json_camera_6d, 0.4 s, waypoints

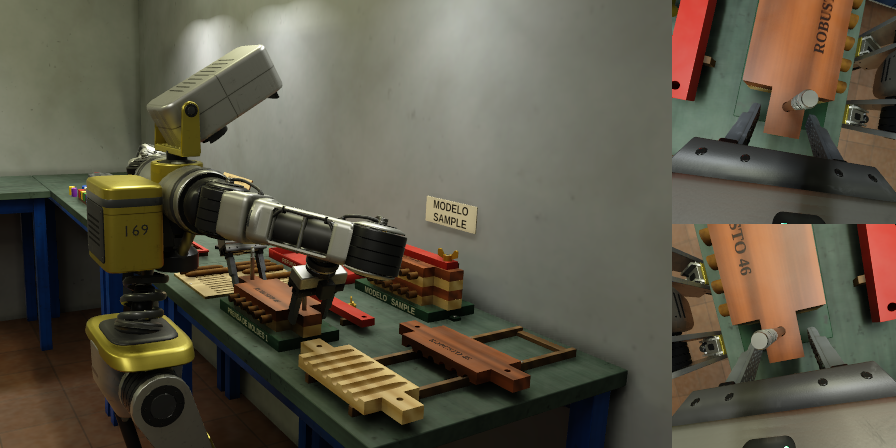R -60 194 1437, -23 83 50, 85 -8 52, 64. L -217 141 1683, 22 95 -22, -85 8 -52, 64. Base. Camera 1400, 3 -98 -19
{"right": {"position": [-0.060, 0.194, 1.437], "rotation": [-0.475, -0.545, 0.691, 0.849, -0.077, 0.522], "gripper": 0.064}, "left": {"position": [-0.217, 0.141, 1.683], "rotation": [0.479, -0.304, -0.824, -0.849, 0.076, -0.522], "gripper": 0.064}, "base": [0.000, 0.000, 0.000]}

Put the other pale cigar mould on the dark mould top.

{"right": {"position": [-0.059, 0.182, 1.435], "rotation": [-0.474, -0.546, 0.691, 0.849, -0.077, 0.522], "gripper": 0.064}, "left": {"position": [-0.216, 0.128, 1.680], "rotation": [0.478, -0.301, -0.825, -0.850, 0.076, -0.521], "gripper": 0.064}, "base": [0.000, 0.000, 0.000]}
